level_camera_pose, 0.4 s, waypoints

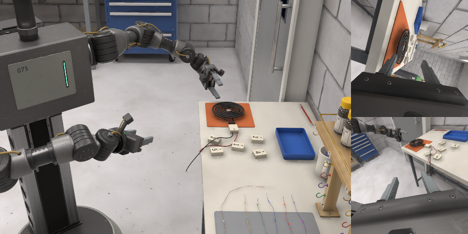R -115 804 1182, 48 39 79, 85 3 -53, 60. L 193 884 1669, 36 23 -91, 8 -97 -21, 65. Camera 952, 0 52 85, 100 0 0
R471701545548539579585503447060 L548721667536523409508403479065

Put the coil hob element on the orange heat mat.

L544711678536522409508403479065
